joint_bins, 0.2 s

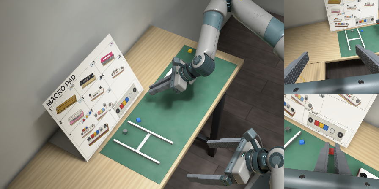R joints 104 61 -113 132 -143 77 95, 635 -346 79, 74 -17 -65, -22 -98 1, 14. L joints 89 51 -45 139 -102 88 48, 533 153 320, 69 -44 -58, -57 -82 -7, 128. Torso joints 566. Base. Camera 721 806 1423, -2 -64 -76, -100 8 -4

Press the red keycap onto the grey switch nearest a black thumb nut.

138 162 119 123 145 73 62 1 127 128 128 128 128 128 128 255 129 128 128 128
